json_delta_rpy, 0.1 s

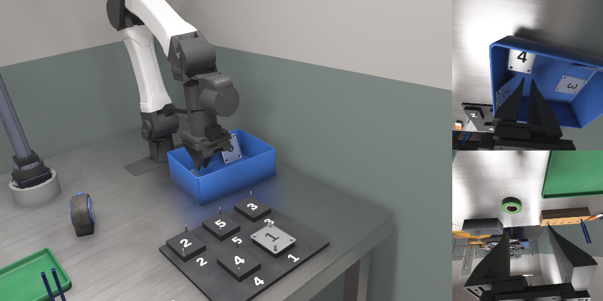R 306 -302 122, 64 4 -77, -13 99 -6, 75. L 237 297 48, 6 -1 -100, 12 99 0, 14. Camera 910 -135 476, -71 54 -45, 63 77 -8

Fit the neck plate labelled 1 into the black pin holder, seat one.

{"left": {"position": {"x": -0.7, "y": 0.0, "z": -2.0}}}
